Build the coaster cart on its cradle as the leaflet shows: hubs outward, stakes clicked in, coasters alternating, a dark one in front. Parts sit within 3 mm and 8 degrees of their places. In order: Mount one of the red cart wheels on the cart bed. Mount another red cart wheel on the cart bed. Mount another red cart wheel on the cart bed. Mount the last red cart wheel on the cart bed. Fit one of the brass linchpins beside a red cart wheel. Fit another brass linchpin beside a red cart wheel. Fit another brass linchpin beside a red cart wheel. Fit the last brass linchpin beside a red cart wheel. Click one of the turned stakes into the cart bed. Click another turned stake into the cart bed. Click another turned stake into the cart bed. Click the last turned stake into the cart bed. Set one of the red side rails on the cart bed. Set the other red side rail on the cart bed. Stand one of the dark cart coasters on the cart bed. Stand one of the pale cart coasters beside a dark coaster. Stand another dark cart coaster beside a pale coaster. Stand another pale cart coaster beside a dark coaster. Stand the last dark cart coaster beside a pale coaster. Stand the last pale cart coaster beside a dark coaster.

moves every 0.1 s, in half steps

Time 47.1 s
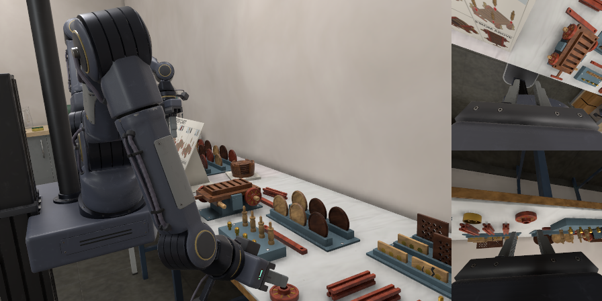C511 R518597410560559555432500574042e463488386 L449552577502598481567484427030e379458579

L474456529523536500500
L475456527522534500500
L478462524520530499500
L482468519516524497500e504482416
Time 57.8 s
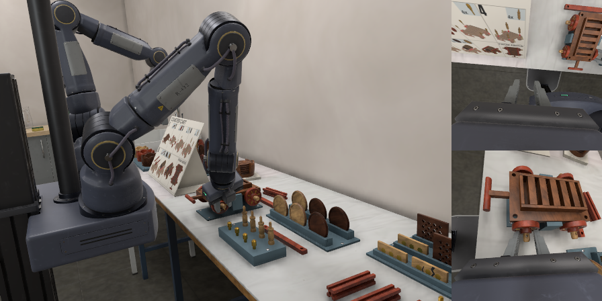C511 R493600518494578562588474541030e503483450 L443541584500600500542500409030e380450552

R498498499
R497492497
R496476488
R495460479501498498500
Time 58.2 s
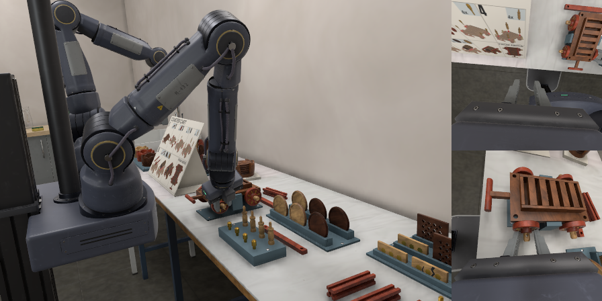C511 R492598517494578562588475541030e502482448 L443541584500600500542500409030e380450552

R495444473505492493500
R495442473509486488500
R498454478511478483500e461466468
R496466481514472480500e467470490
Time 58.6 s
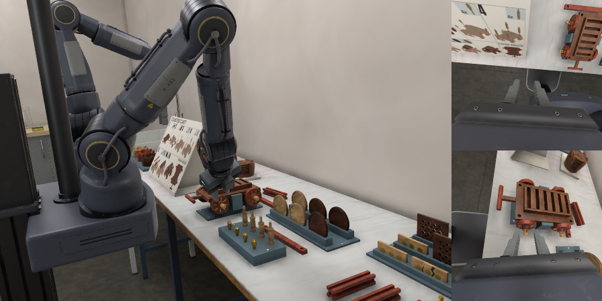C511 R492588512494576565581466547030e494475435 L443541583500600500542500409030e380450552

R498472482515470478500e475478488
R500472478515468478500e477482483
R500472477512468479500
R500472477511468476500
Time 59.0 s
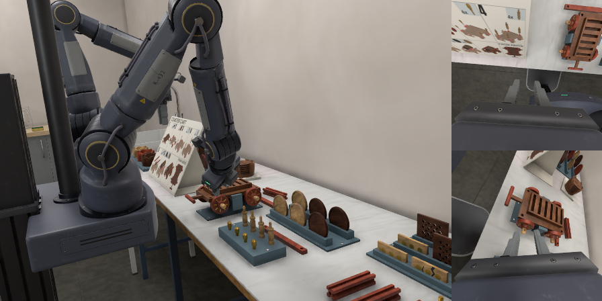C511 R492582508490570571563449559030e489471432 L443541584500600500542500409030e380450552

R500474477511468476500
R500474478510468478500
R500476478508468479500
R500474477507466477500
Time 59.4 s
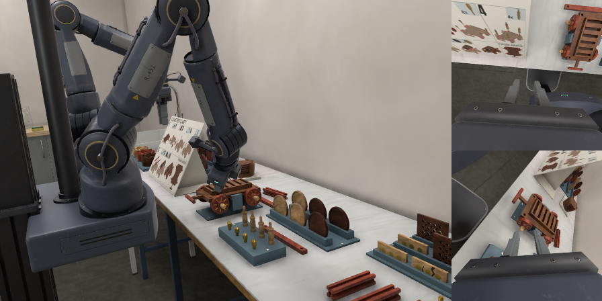C511 R493577503485567573539437567030e484468430 L443541584500600500542500409030e380450552

R498474476507466477500
R498474476507466477500
R498476476506466479500
R498476476505466481500
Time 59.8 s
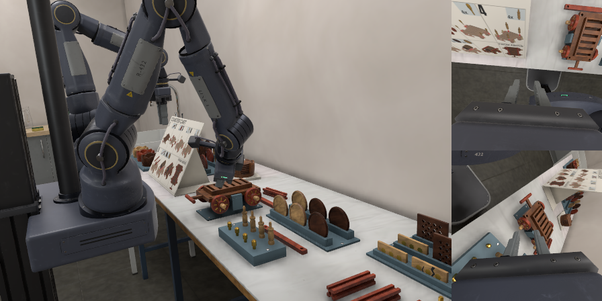C511 R493572498478567571512430570030e479465428 L443541584500600500542500409030e380450552

R501476475505466481500
R498476476503466480500
R498476476503466480500
R498476476503464480500
